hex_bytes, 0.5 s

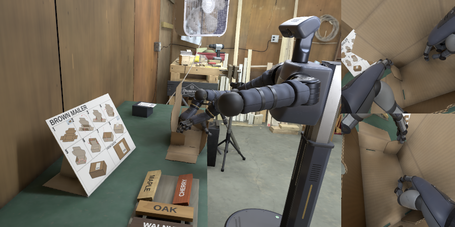R 139 564 1401, 8 100 5, -81 9 -58, 0, tips 33 78 94, 29 113 120, 5 40 64, -10 38 59, -22 37 55. L 152 514 1229, -8 100 1, 100 8 -4, 96, tips 16 36 108, 21 -130 107, 4 -127 110, -12 -131 105, -31 -125 83. Base. Camera 579, 2 31 95, 100 -6 0

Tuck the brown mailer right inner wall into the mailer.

800800800800800800FFF8008008008037F38058008008008008008008008008008038067F78008008000008B07F58068008008008057F07FA800800800800800800800800800
